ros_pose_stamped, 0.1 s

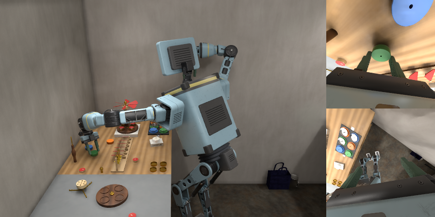R 342 -265 1187, 0 0 -100, 0 -100 0, 110. L 418 600 835, -36 1 -93, 0 -100 -1, 50. Base. Camera -1080 1307 1779, 69 -62 -38, -68 -74 -3
right_pose: {position: {x: 0.3417, y: -0.2645, z: 1.1871}, orientation: {x: -1.000, y: 0.000, z: 0.001, w: 0.001}}
right_gripper: {position: 0.1100}
left_pose: {position: {x: 0.4184, y: 0.6001, z: 0.8351}, orientation: {x: -0.983, y: -0.003, z: 0.185, w: 0.003}}
left_gripper: {position: 0.0504}
base: {forward: 0.0000, left: 0.0000, turn_left: 0.000}

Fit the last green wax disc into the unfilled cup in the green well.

right_pose: {position: {x: 0.3415, y: -0.2647, z: 1.1871}, orientation: {x: -1.000, y: 0.000, z: 0.001, w: 0.001}}
left_pose: {position: {x: 0.4161, y: 0.5904, z: 0.8681}, orientation: {x: -0.983, y: -0.001, z: 0.185, w: 0.004}}
left_gripper: {position: 0.0474}
base: {forward: -0.0003, left: -0.0001, turn_left: 0.000}
